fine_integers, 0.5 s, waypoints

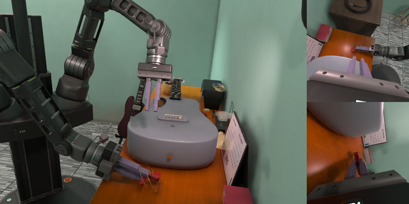R 617 194 787, 67 67 -32, 22 23 95, 13. L 540 267 976, 33 -31 -89, -70 -71 -1, 16. Camera 1132 -165 1265, -75 56 -34, 58 81 4
61711,19391,78734,8534,20759,14865,1336,54015,26663,97589,26830,-11027,6430,1600

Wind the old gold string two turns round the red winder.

61660,19456,78024,8993,21816,13764,0,54024,26660,97587,26830,-11026,6432,1600
